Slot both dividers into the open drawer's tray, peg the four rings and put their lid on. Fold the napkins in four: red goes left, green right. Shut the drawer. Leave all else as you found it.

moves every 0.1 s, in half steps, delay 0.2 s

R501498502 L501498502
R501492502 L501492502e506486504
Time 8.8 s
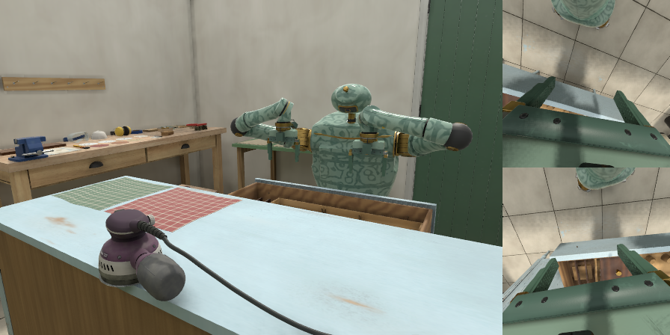C514 R531580598500600500589500454110e485548648 L609589561500600500590500456110e670548525

R502476504498500501500e505478507 L502476504498500501500e513456514
R504460505e508460509 L502460505e517434523
R504448505e512448512 L502448505e518428527
R501448502e512446512 L501448502e518430527
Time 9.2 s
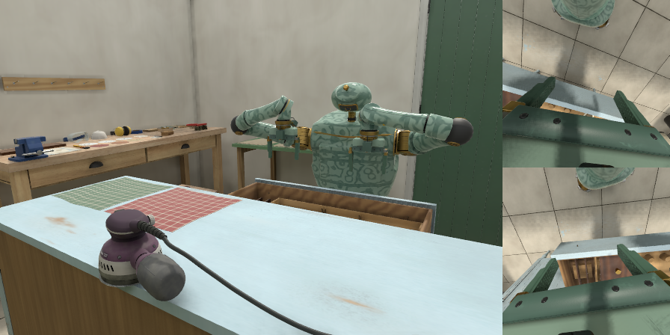C514 R531577598500600499589500454110e485546648 L609586561500600500590500456110e672544527

R499454498e512448512 L499454498e515438524
R498468496e509458511 L499468498502500499500e511452521
R499486498502500499500e505476507 Le507470512
R499498498
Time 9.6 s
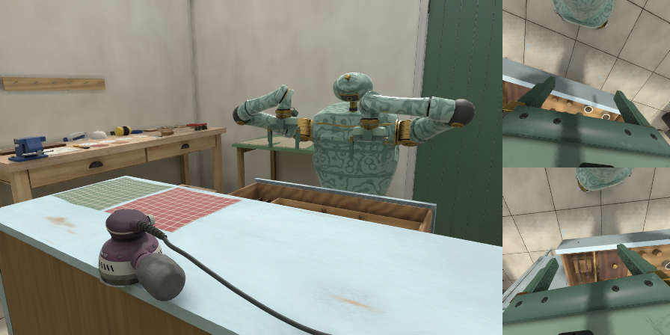C514 R531567598500600499589500454110e488535651 L609575561500600500590500456110e675529532

hold
L499498498
hold
hold
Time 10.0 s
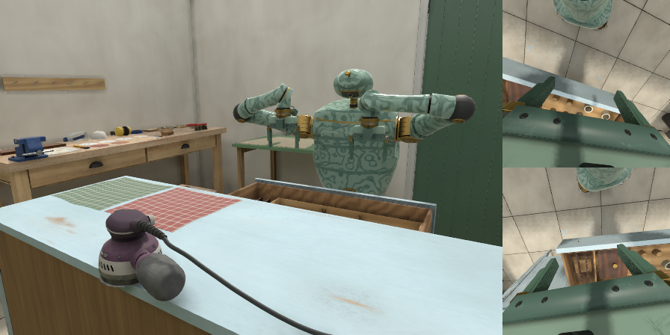C514 R531566598500600500589500454110e488532652 L609575560500600500590500456110e676526534

B502503498
B506509494
B511517488
B515523484
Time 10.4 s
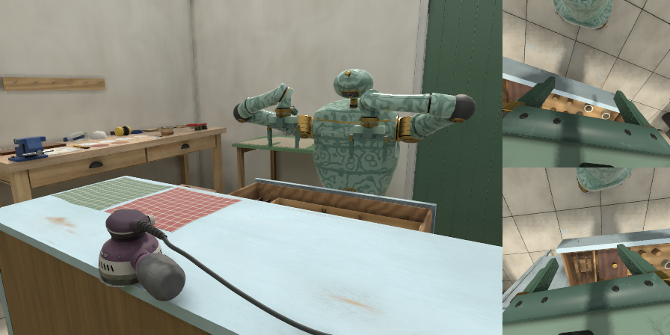C514 R531566598500600500589500454110e489532651 L609574560500600500590500456110e676526533

B518528480
B520531478
B521531478
B520530479
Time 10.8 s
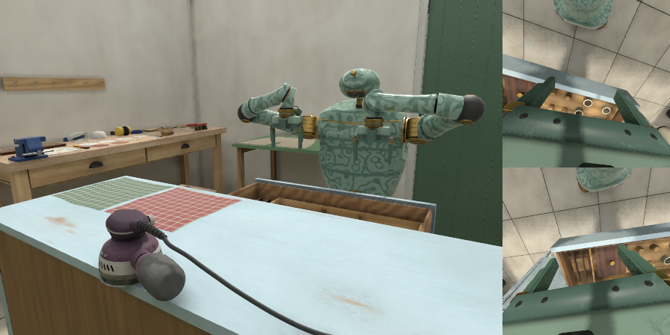C514 R534566592500600500586500449110e494532648 L610574550500600500587500451110e676526522

B517527481
B514522485
B510515490
B505507495
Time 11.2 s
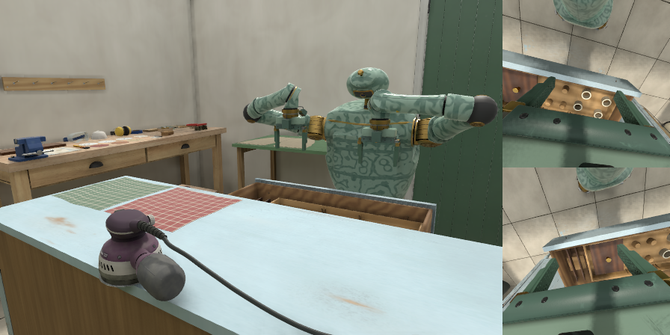C514 R538566585500600500583500444110e500532644 L610575539500600500584500446110e674526506

hold
hold
hold
hold
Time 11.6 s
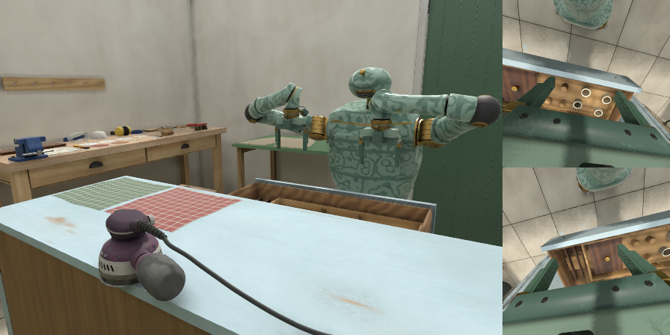C514 R538566584500600500582500443110e502532642 L610574536500600500583500445110e673526501

hold
hold
R497502497500510500500 L504500489503490501497
R490506493500522500492 L507502475507480501491
R486512489500536500500 L511504460512468503500
